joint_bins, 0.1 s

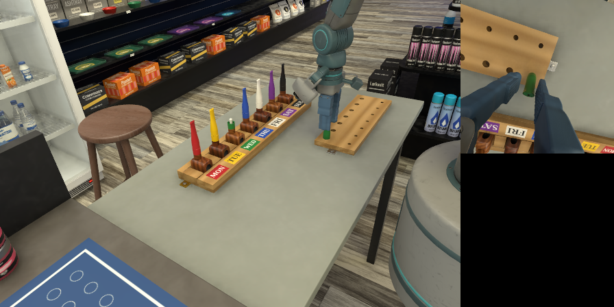R joints 9 34 122 1 25 -26, 476 -67 67, -1 1 -100, -29 96 1, 31. Torso joints 248. Base. Camera -75 642 559, 69 -47 -55, -60 -80 -8

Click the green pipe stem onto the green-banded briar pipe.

128 132 128 128 125 128 87 128 128 128 128
